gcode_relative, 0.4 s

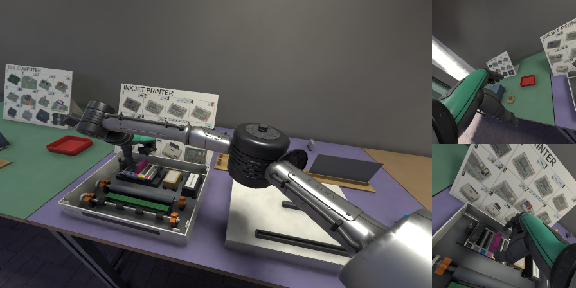R 627 61 94, 3 1 -100, 85 -53 2, 37, tips 15 11 124, 15 83 125, 6 44 74, -10 41 66, -21 39 60. L 532 395 374, 34 1 -94, -94 -1 -34, 96, tips 15 12 123, 21 -106 124, 4 -106 125, -13 -107 122, -28 -104 102. Base. Camera 170 -30 439, 77 -30 -56, -32 -94 6

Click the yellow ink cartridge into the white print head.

T1 G91 G1 X-16.6 Y-84.9 Z16.4 A0.0 B0.0 C0.0 S44.3
T1 M100 (thumb) -0.4 -4.3 0.0
T1 M100 (index) -0.1 3.8 0.1
